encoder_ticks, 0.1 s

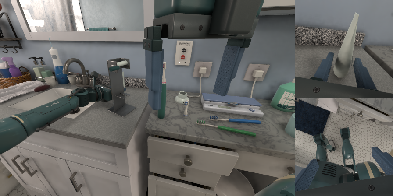R joints 158 42 -102 111 -31 104 -108, 245 -152 229, 0 0 -100, 0 -100 0, 110. L joints 87 5 -93 43 -15 19 -78, 721 -106 54, 54 -83 -15, -84 -55 -1, 42. Torso joints 208. Camera 115 -32 305, 83 -31 -46, -35 -94 0
3845,2526,891,3315,1699,3231,817,110,3039,2102,993,2534,1883,2266,1161,42,208

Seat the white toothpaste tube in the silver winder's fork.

3845,2525,891,3315,1700,3231,817,110,3035,2075,998,2493,1881,2274,1157,40,208
